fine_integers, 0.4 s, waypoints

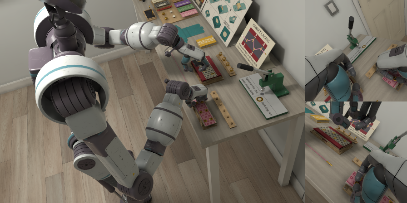R 502 64 32, -1 12 -99, 97 25 2, 2, tips 24 38 133, 28 67 135, 9 55 84. L 543 169 150, 0 -1 -100, -94 34 0, 11, tips 25 -36 134, 26 -80 136, 9 -55 93. Base. Camera 189 -1028 1293, 6 69 -72, 95 -26 -17
50243,6398,3228,-18687,-24193,-1435,210,2373,3829,13300,2760,6689,13485,880,5469,8399,54316,16912,15004,18008,-25685,135,1130,2460,-3579,13367,2587,-8042,13577,871,-5456,9253,0,0,0

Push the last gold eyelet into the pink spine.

50133,6410,3050,-18692,-24198,-1431,26,2492,4126,13124,2835,6382,13285,879,5478,8400,54298,16932,14942,18007,-25682,130,1151,2467,-3586,13367,2588,-8043,13571,871,-5460,9268,-7,6,-4
